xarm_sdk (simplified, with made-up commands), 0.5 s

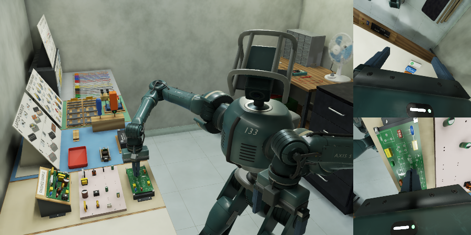R 367 -348 46, 0 0 -100, 96 -29 0, 3. L 350 366 317, 0 0 -100, 0 100 0, 110. Base. Camera 869 710 865, -51 -75 -43, -83 56 0
right.set_servo_cartesian([366.5, -348.1, 45.7, 179.8, -0.3, 72.9])
right.set_gripper_position(22)
left.set_servo_cartesian([349.8, 366.3, 316.6, -180.0, 0.0, -179.9])
left.set_gripper_position(850)
base.move(0.0, 0.0, 0.0)

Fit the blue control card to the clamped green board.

right.set_servo_cartesian([366.5, -347.9, 32.8, 179.8, -0.3, 72.9])
right.set_gripper_position(0)
left.set_servo_cartesian([349.8, 366.2, 316.6, -180.0, 0.0, -179.9])
base.move(0.2, 0.0, 0.0)
